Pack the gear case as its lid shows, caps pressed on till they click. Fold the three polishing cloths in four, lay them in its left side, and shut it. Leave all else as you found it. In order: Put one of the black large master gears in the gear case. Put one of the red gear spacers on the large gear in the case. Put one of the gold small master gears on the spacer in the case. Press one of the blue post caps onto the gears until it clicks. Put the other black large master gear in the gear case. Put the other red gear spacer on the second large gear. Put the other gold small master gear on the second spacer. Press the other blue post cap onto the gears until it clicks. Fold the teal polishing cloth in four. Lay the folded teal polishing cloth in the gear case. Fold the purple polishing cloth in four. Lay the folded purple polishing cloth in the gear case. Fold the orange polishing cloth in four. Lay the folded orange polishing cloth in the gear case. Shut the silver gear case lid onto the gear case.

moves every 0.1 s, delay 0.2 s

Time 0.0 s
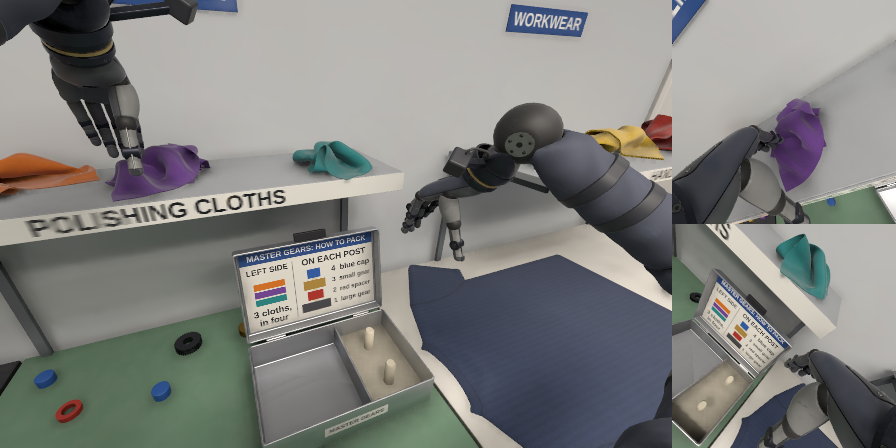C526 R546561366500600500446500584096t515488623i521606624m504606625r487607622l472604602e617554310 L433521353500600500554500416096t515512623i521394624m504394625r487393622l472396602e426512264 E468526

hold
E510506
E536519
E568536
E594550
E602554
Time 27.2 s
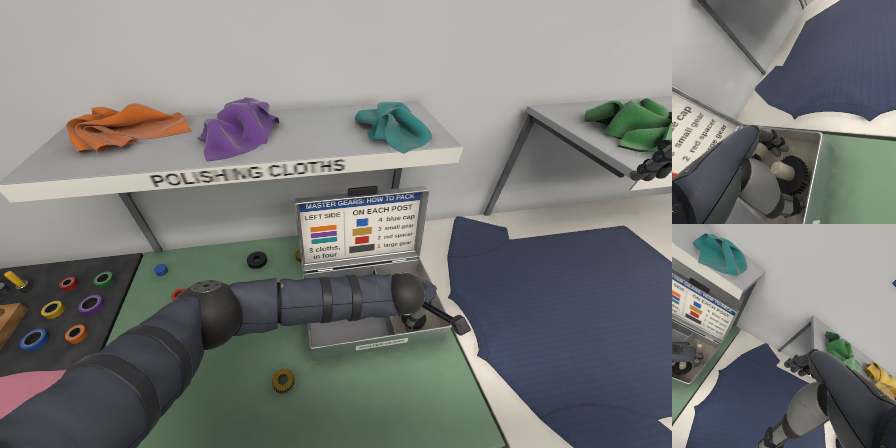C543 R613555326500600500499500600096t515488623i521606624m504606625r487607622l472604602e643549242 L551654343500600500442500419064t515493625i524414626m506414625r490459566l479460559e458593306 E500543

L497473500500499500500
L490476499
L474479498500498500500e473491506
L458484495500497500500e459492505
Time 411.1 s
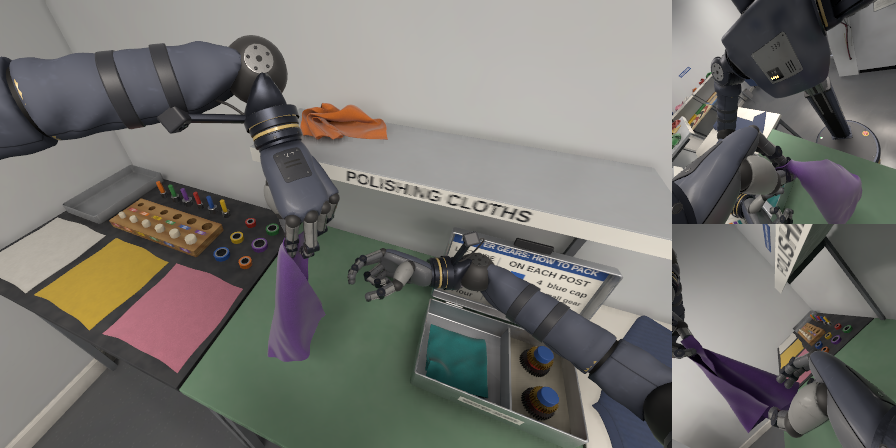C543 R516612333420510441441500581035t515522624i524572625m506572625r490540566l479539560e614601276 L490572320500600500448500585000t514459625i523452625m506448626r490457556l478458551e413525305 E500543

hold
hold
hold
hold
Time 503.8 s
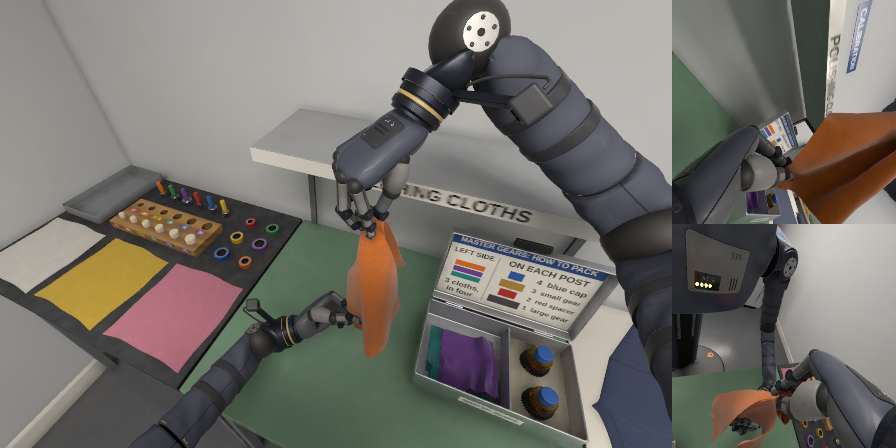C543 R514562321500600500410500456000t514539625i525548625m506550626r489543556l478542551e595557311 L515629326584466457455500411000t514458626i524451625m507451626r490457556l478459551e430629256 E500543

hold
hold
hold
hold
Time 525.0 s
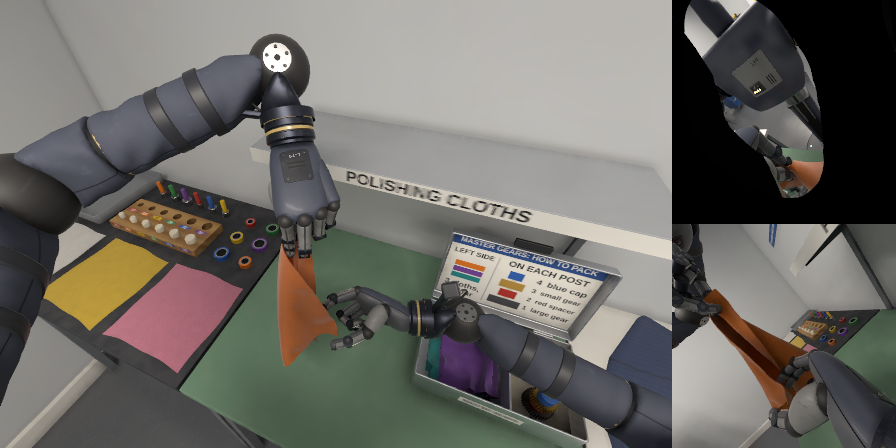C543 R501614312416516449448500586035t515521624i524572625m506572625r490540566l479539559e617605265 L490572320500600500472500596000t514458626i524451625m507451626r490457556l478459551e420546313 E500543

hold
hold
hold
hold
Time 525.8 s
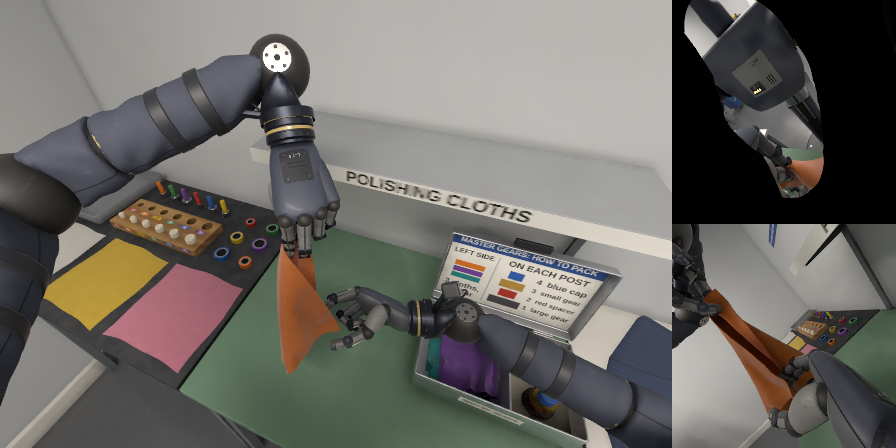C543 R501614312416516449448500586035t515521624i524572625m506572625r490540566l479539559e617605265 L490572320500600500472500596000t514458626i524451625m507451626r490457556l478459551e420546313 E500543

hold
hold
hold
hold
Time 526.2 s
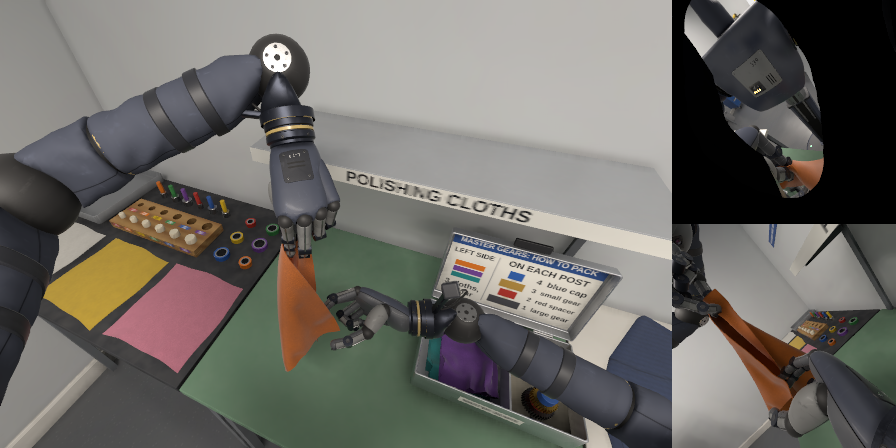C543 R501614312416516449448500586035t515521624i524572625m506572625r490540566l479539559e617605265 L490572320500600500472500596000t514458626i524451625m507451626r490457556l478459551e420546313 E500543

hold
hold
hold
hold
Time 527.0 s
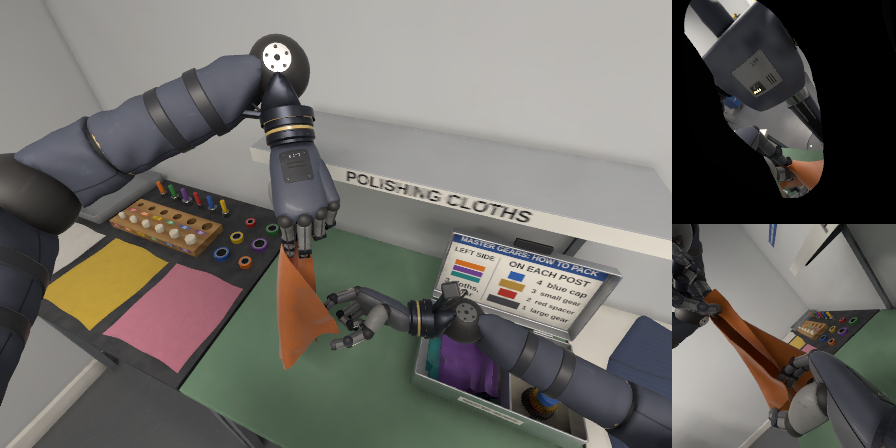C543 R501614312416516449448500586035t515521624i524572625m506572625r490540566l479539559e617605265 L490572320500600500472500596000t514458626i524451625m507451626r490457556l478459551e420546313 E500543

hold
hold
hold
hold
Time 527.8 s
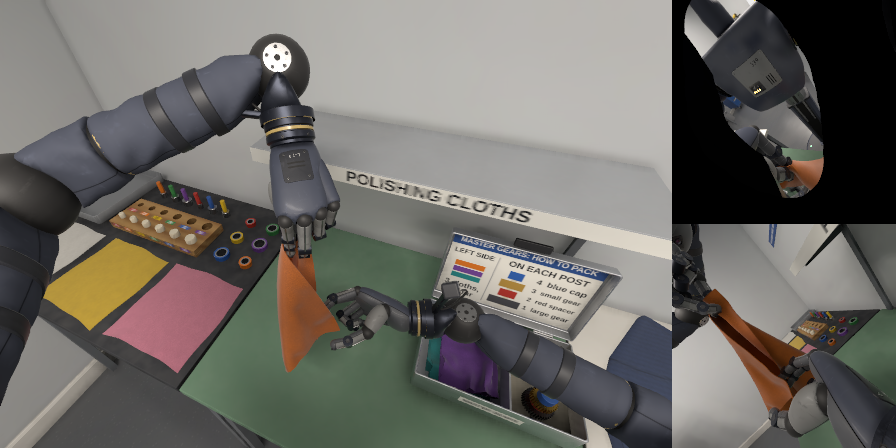C543 R501614312416516449448500586035t515521624i524572625m506572625r490540566l479539559e617605265 L490572320500600500472500596000t514458626i524451625m507451626r490457556l478459551e420546313 E500543

hold
hold
hold
hold
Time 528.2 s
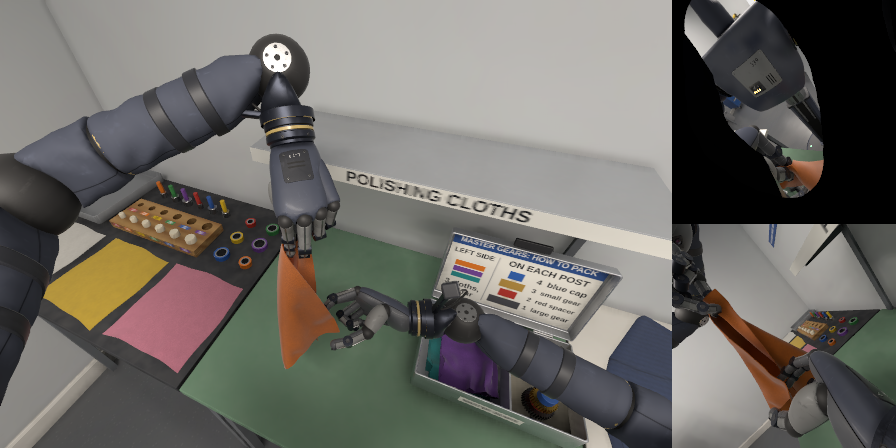C543 R501614312416516449448500586035t515521624i524572625m506572625r490540566l479539559e617605265 L490572320500600500472500596000t514458626i524451625m507451626r490457556l478459551e420546313 E500543

hold
hold
hold
hold
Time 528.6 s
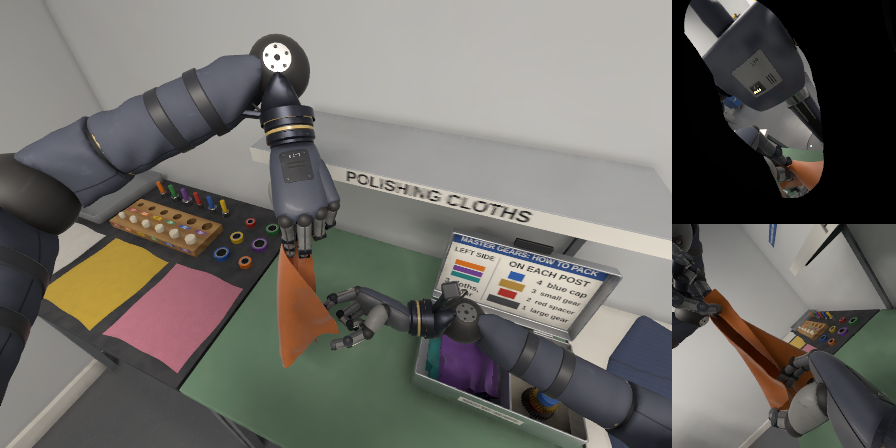C543 R501614312416516449448500586035t515521624i524572625m506572625r490540566l479539559e617605265 L490572320500600500472500596000t514458626i524451625m507451626r490457556l478459551e420546313 E500543

hold
hold
hold
hold
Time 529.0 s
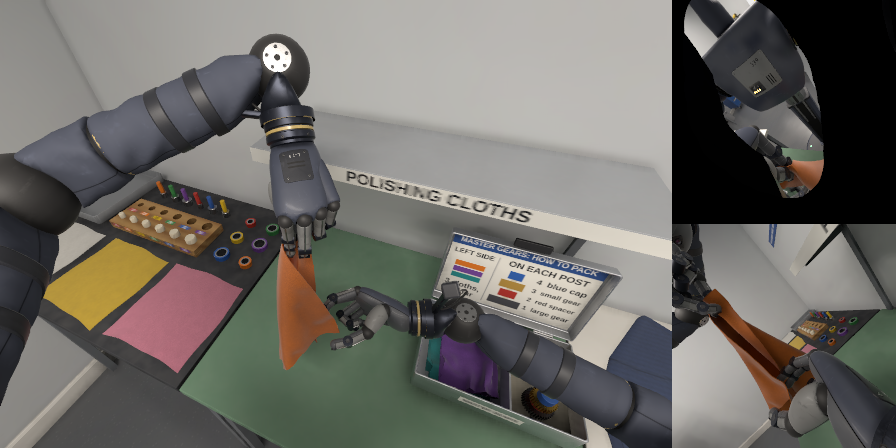C543 R501614312416516449448500586035t515521624i524572625m506572625r490540566l479539559e617605265 L490572320500600500472500596000t514458626i524451625m507451626r490457556l478459551e420546313 E500543

R499500500t500505500i500496500m500495500
R499500501
R499500502t500505500i500496500m500495500
R499499502t500504500i500496500m500495500
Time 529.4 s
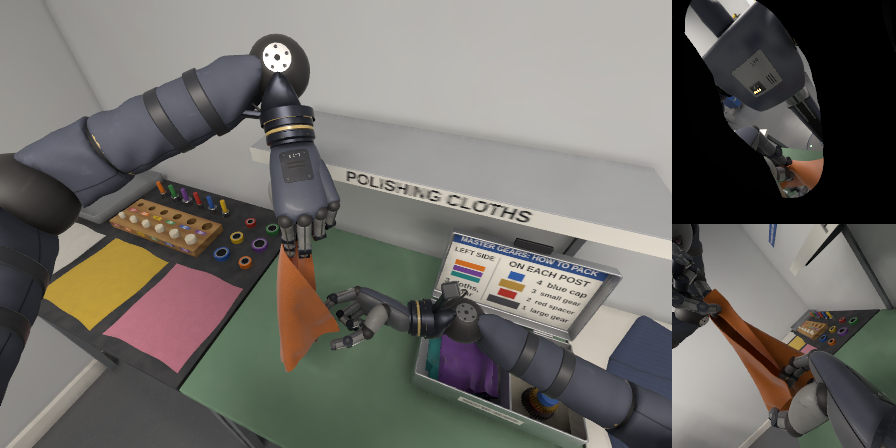C543 R501614312416516449448500586033t515522624i524571625m506571625r490540566l479539559e617605266 L490572320500600500472500596000t514458626i524451625m507451626r490457556l478459551e420546313 E500543

R499499502t500504500i500496500m500495500
R498500502t500504500i500496500m500495500
Rt500504500i500496500m500495500
R499500501t500504500i500495500m500495500
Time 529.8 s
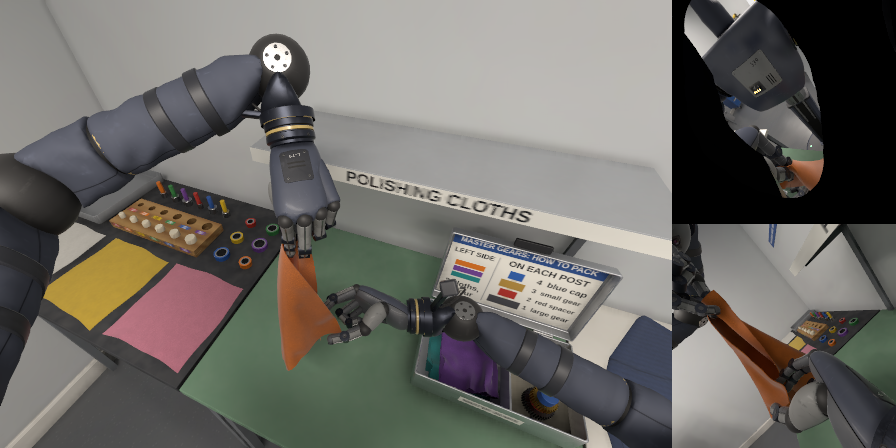C543 R501614312416516449448500586022t515528624i524566625m506565625r490540566l479539559e616605266 L490572320500600500472500596000t514458626i524451625m507451626r490457556l478459551e420546313 E500543

R499500502t500504500i500495500m500495500
R499500502t500505500i500495500m500495500
Rt500505500i500495500m500495500
R500500501t500505500i500495500m500495500
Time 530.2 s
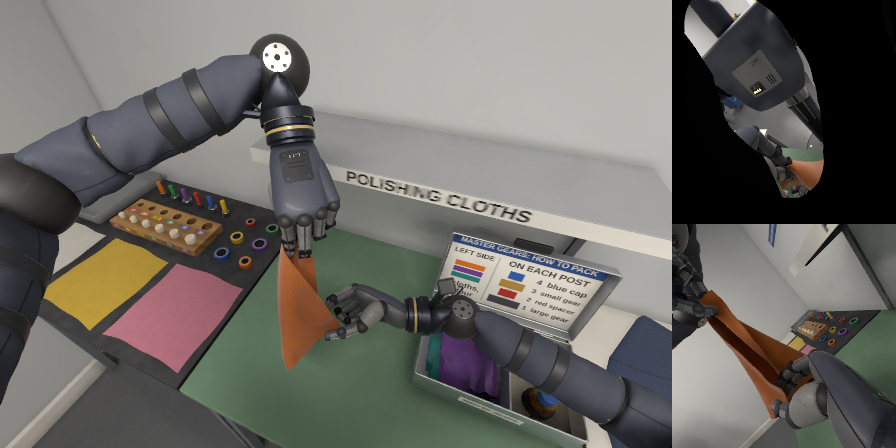C543 R500614313416516449448500586010t515533624i524560625m506558625r490540566l479539559e615606267 L490572320500600500472500596000t514458626i524451625m507451626r490457556l478459551e420546313 E500543

Rt500505500i500495500m500495500
Rt500505500i500495500m500495500
Rt500506500i500494500m500494500
Rt500508499i499494499m500495499
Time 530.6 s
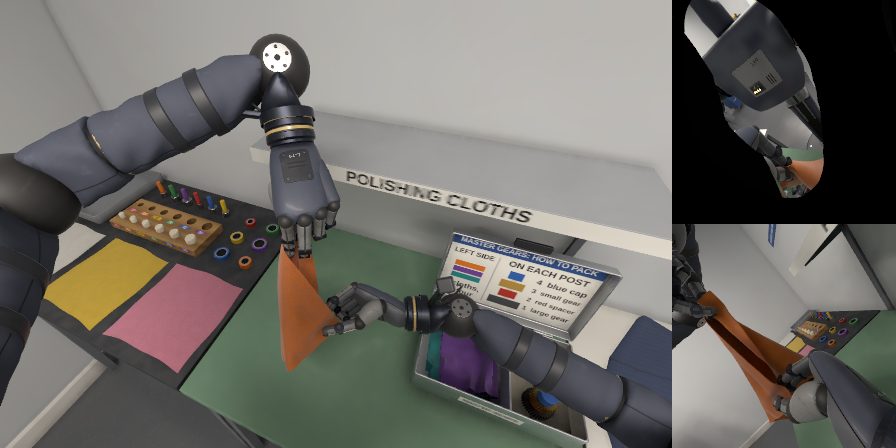C543 R500614314416516449448500586000t515539625i524554626m506552626r490540566l479539559e615606267 L490572320500600500472500596000t514458626i524451625m507451626r490457556l478459551e420546313 E500543

Rt500506498i499497499m500496498
Rt501517494i497493497m499491495r500500499l500501499
Rt502527489i496488495m498486492r500500497l500500498
Rt503534484i495485493m497483490l501500497
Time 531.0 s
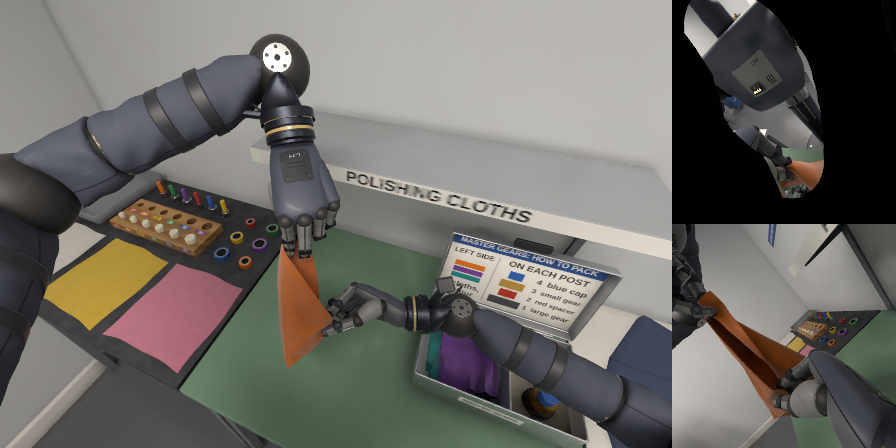C543 R500614314416516449448500586000t515539626i524550626m507551627r490540566l479539559e615606267 L490572320500600500472500596000t514458626i524451625m507451626r490457556l478459551e420546313 E500543

Rt504533485r500500497l501500497
Ri495487494r500500497
Ri494489495r500500497l500500498
Rr500500497l500500498
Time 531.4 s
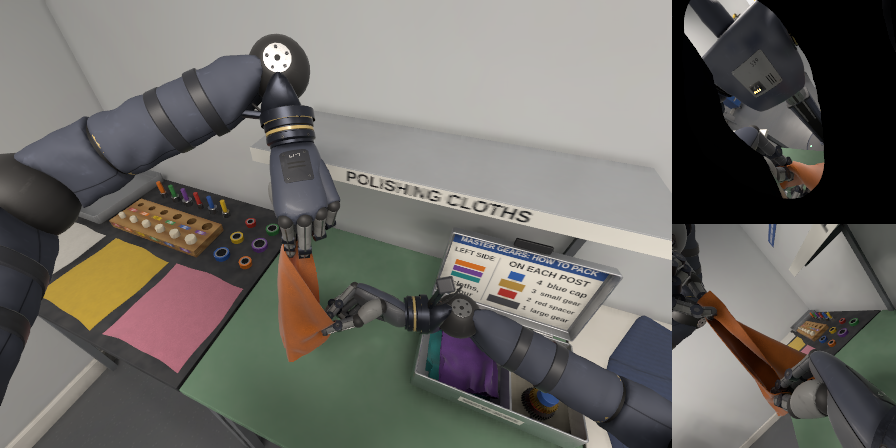C543 R500614314416516449448500586000t515541625i526547625m506550626r490540563l479539557e615606267 L490572320500600500472500596000t514458626i524451625m507451626r490457556l478459551e420546313 E500543

Ri499485493r500500497l500500498
Rr500501497l500501498
Rl500501498
hold
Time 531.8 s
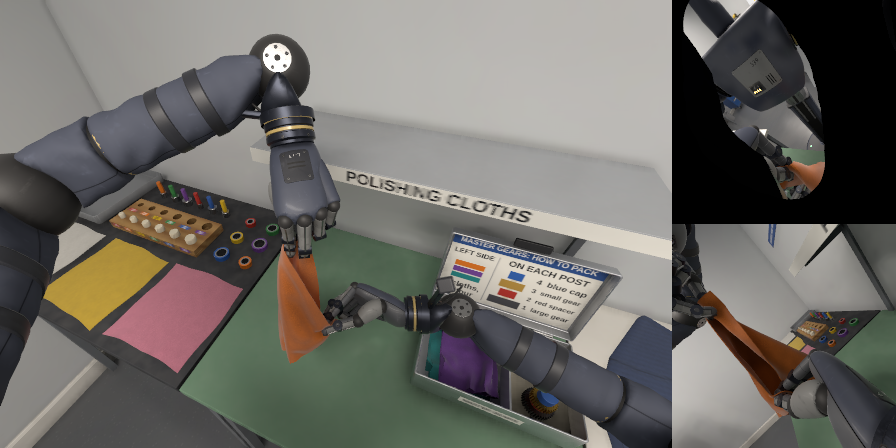C543 R500614314415516449448500586000t514541625i519549625m506550626r490540559l479539554e615606267 L490572320500600500472500596000t514458626i524451625m507451626r490457556l478459551e420546313 E500543

Rr499501499l500501499
hold
Rr500501499l500501499
Rr500502499 L499500500500497500500
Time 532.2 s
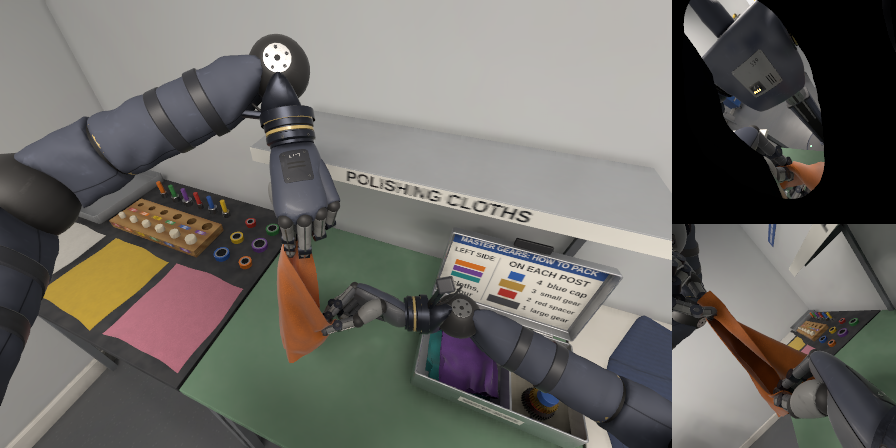C543 R500614314416516449448500586000t514541625i521549625m506550626r490541557l478541552e615606267 L490572320500600500472500596000t514458626i524451625m507451626r490457556l478459551e420546313 E500543

R500500501500499499500 L499500501500495500500
R501500502501499498500 L499500501500493500500
R502500502501499498500i498485493 L499500501500491500500
R502500502502498498500 L498500501500489500500
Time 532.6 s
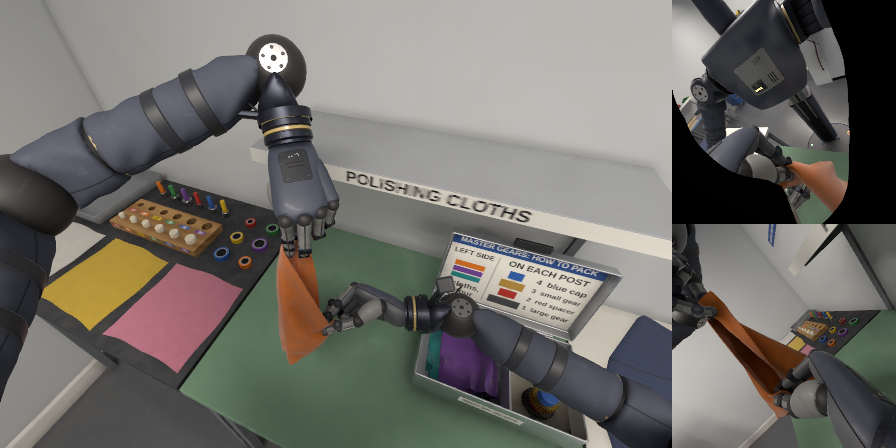C543 R500614314416516449448500585000t514541625i521549625m506550626r490542556l478542551e615605268 L490572320500600500469500595000t514458626i524451625m507451626r490457556l478459551e419546312 E500543

R502499502502498497500 L497500501500488500500
R503499503502498497500 L497501501500487500500
R503500503502498497500 L497501501500486500500
R503500503502498497500 L497501501500486500500
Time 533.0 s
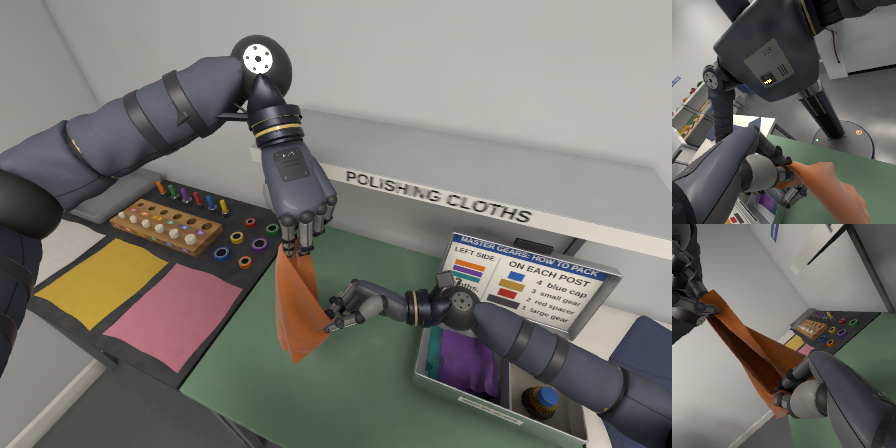C543 R501614315417520447446500584000t514541625i521549625m506550626r490543556l478542551e616604270 L489572321500600500456500590000t515458626i524451625m507451626r490457556l478459551e415546311 E500543

R504500502502499497500 L497501501500486500500
R504500502502499497500 L497501501500487500500
R504499503502498498500 L497501501500487499500
R504500503502498498500 L496502501500486499500
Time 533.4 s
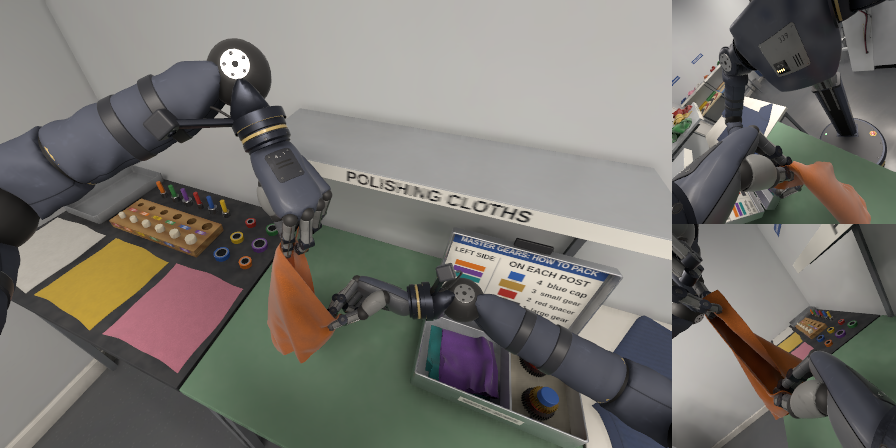C543 R503614316420526446444500583000t514541625i522549625m506550626r490543556l478542551e617602271 L488573322500600500436500577000t515458626i524451625m506451626r490457556l478459551e410547308 E500543

R504500503502498497500 L496502501500486500500e487497492
R504499503502498497500 L496502501500487500500e486497491
R505499503502498497500 L497502501500487500500e487497491
R505500503503498496500e504491507 L497502501500486500500
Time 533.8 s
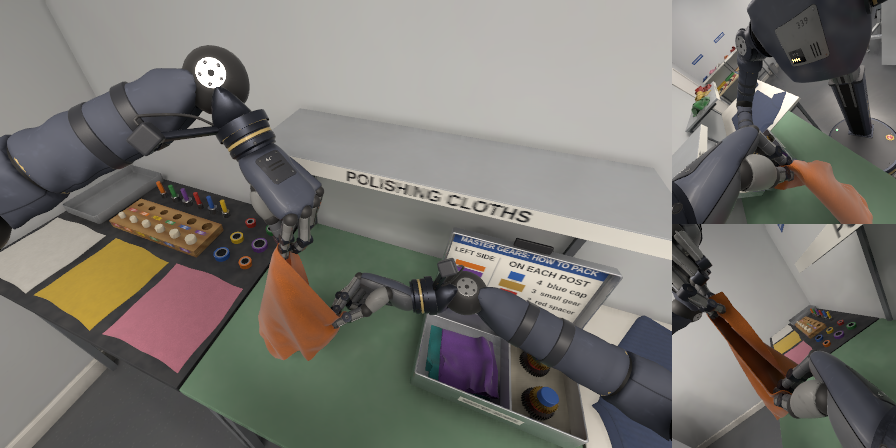C543 R505614317423530444442500581000t514541625i522550625m506550626r490543556l478542551e617600273 L487574322500600500422500562000t515457626i524451625m506452626r490457556l478459551e404547304 E500543

R505498504504498494500 L496502501500486501500
R505498504505498493500 L495503502500487501500
R505498503505498492500 L495504502500487501500
R506497504506498491500 L495504501500486500500
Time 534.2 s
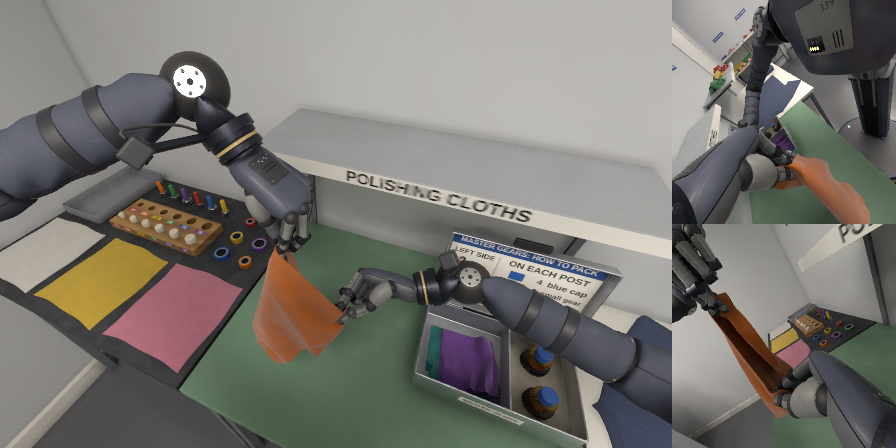C543 R507614319426538444439500579000t514541625i522550625m506550626r490543556l478542551e618596276 L485574323499600500410500545000t515457626i524451625m506452626r490457556l478459551e398546301 E500543

R507497505506498491500 L495505501501486500500
R507497504506497491500 L494506501500487501500
R507496504506497491500 L494507501500487501500
R507496504506498491500 L495507501500486501500
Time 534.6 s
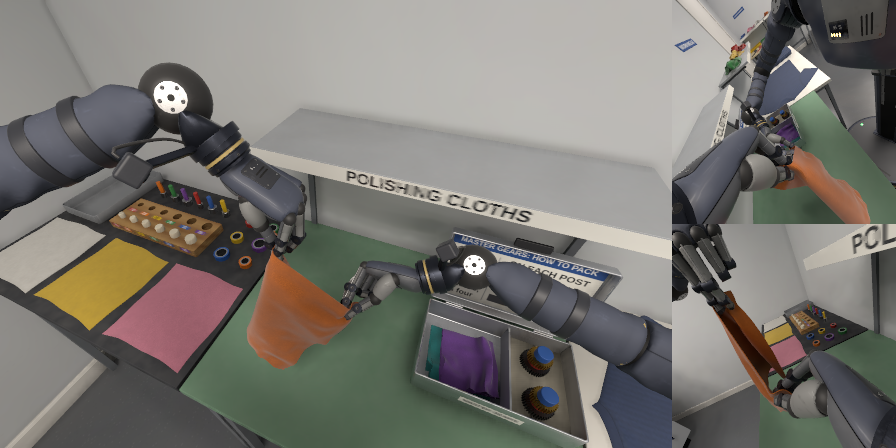C543 R510613321434551445437501578000t514541625i522550625m506549626r490543556l478542551e620590279 L483577324499600500403499525000t515457626i524450626m506452626r490457556l478459551e393546297 E500543

R506496504506498492500 L495507500500486501500
R506496503506498492500 L495508500500487501500
R506496502506498491500 L495509500500487501500
R506496501506497491500 L495509500500486501500
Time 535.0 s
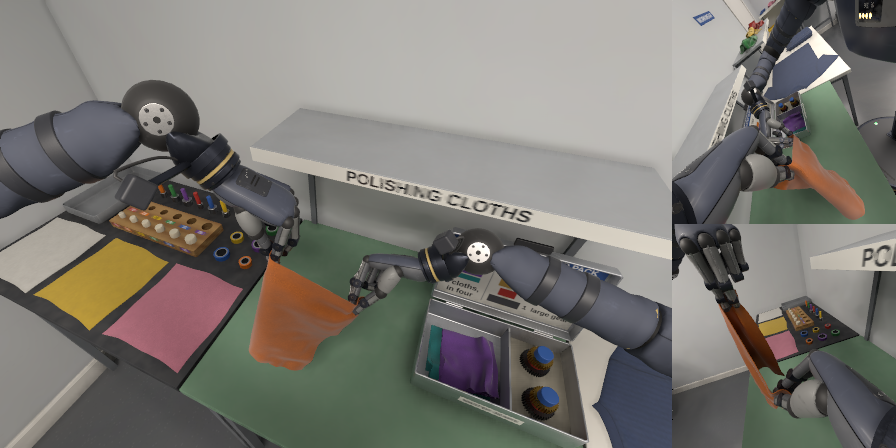C543 R513612323443564449435502576000t514541625i522550625m506549626r490543556l478542551e621585282 L480580324497600499400497505000t516457626i524450626m506452626r490457556l478459551e389547293 E500543

R505497500506497491500 L496509500501486501500
R504496499506498491500 L497509499501487502500
R504496498506498490500 L497509498500487502500
R504496497507498489500 L498509497500487502500
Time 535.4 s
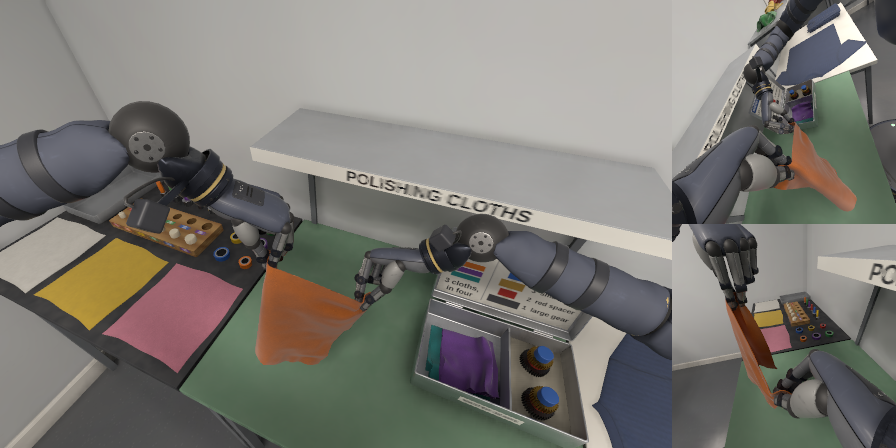C543 R516611324454575453432505573000t515541625i522550626m506549626r490543556l478542551e621581285 L478584324496600499401495484000t516457626i524450626m506453626r490457556l478459551e386547289 E500543

R503496496507498489500 L497511497500488503500e498496497
R502495496507498489500 L497512496500488504500e500495499
R502495495507498488500 L497512495500488504500
R502496494507498488500 L497512494500488503500
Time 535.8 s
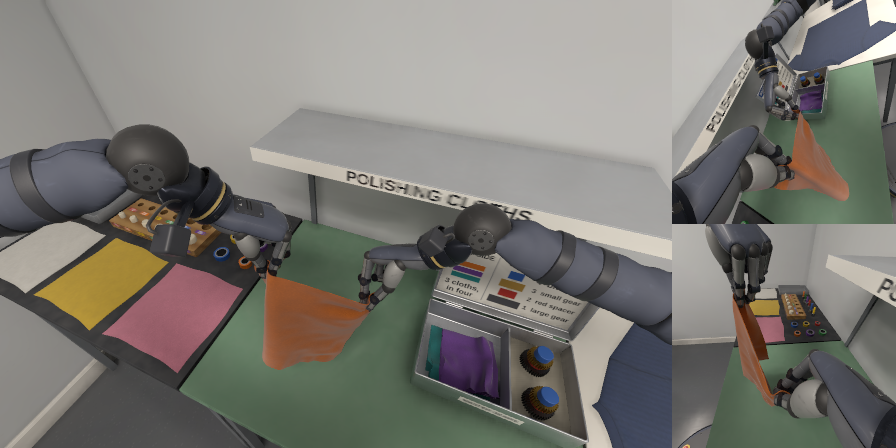C543 R518610323468586460431508572000t515541625i522550626m506549626r490543556l478542551e621576287 L477589323492600498407492465000t516457625i524450626m506453626r490457556l478459551e384546287 E500543

R502496494507499488500 L497513494501487503500
R502496494507499488500 L496514494501488503500
R502495494506498489500 L496514493500489503500
R501496494506498490500 L497513493500489503500
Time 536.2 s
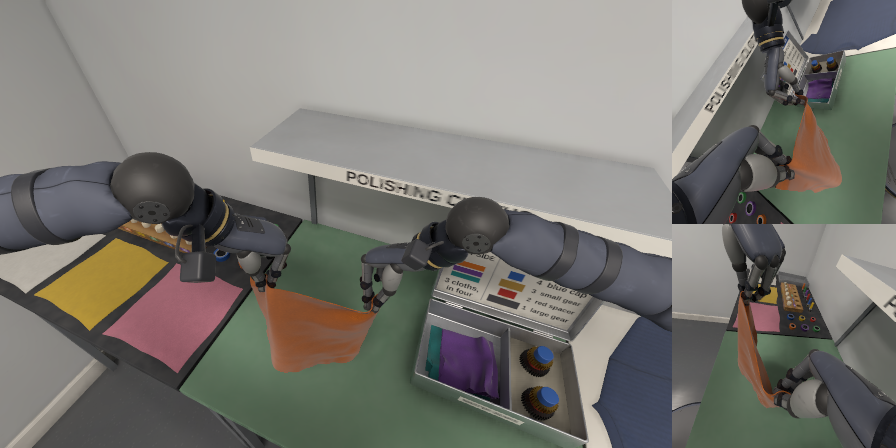C543 R520608321485594470432512572000t515541625i522550626m506549626r490543556l478542551e619572291 L475594321487599496415487448000t516457625i524449626m506453626r490457556l478459551e384546287 E500543

R501497494505498491500 L498512494500490503500
R501497493505498492500 L498511494500491503500
R501497494504499493500 L498510494500492503500
R500498495503499493500 L498509495500493502500
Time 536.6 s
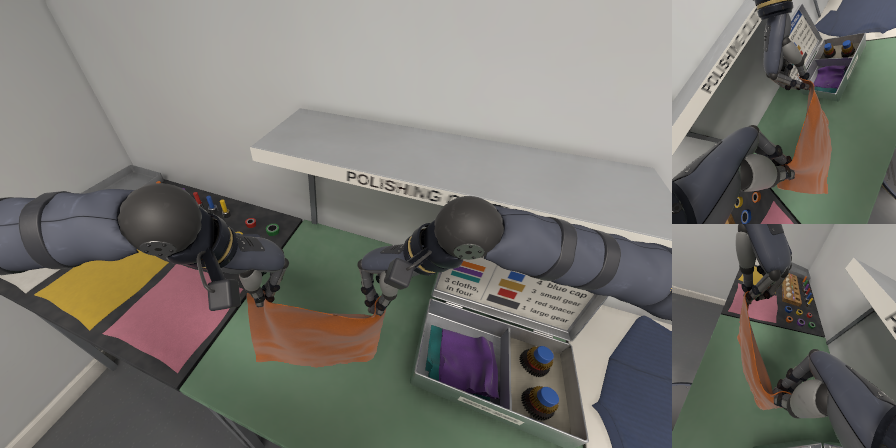C543 R521607319500598478432516571000t515541625i522550626m506549626r490543556l478542551e616569295 L474600318484599494426484435000t517456625i524449626m506454626r490457556l478459551e385548287 E500543

R500498496503499494500 L498507496500495501500
R500498496503499496500 L499506497500496501500
R500498497502500497500 L499505498500497501500
R501499499501500498500 L499502498500498501500
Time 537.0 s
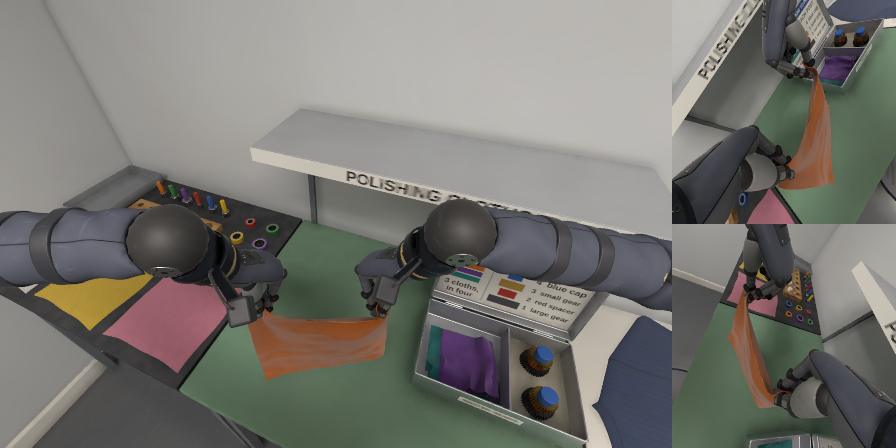C543 R522606317510598484433519571000t515541625i522550626m506548626r490543556l478542551e613567299 L473604316482598492433482428000t517456625i524449626m506454626r490457556l478459551e385549288 E500543

hold
L500500500
hold
hold
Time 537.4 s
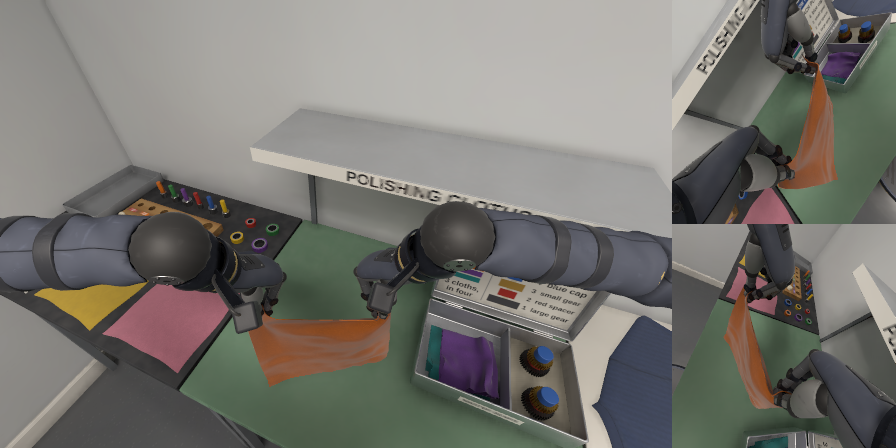C543 R522605316513598486433519572000t515541625i522550626m506548626r490543556l478542551e612566300 L473605315481598492436481425000t517456625i525449626m506454626r490457556l478459551e386549289 E500543

R500500499
hold
hold
hold
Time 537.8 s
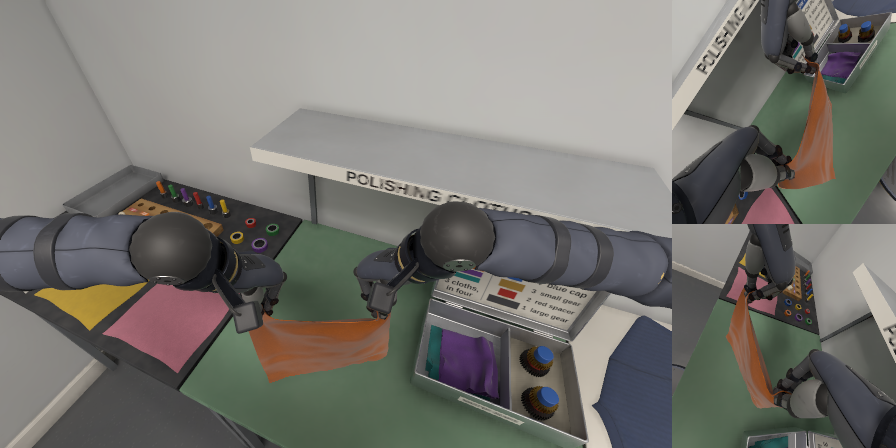C543 R522605316513598486433519572000t515541625i522550626m506548626r490543556l478542551e612566300 L473606315481598492436481426000t517456625i525449626m506454626r490457556l478459551e386549289 E500543

hold
hold
hold
hold
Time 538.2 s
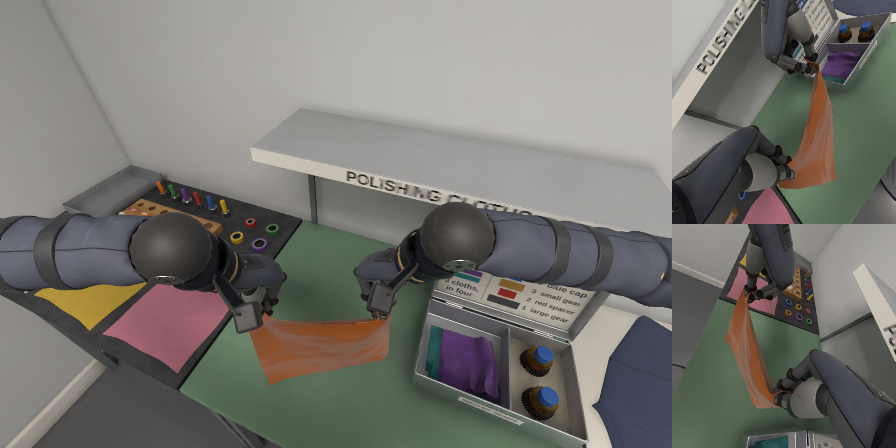C543 R522605316513598486433519572000t515541625i522550626m506548626r490543556l478542551e612566300 L473606315481598492436481426000t517456625i525449626m506454626r490457556l478459551e386549289 E500543

hold
R500500500500501500500 L500500500499498500500
R500500500500503500500 L500500500499495500500
R501501501499504499500 L500501501500493501500e503495504
R501502501499504499500e498497502 L499501501500492501500
R500502501499504499500 L499501501499492501500
R500502501499505499500 L500503501499491501500
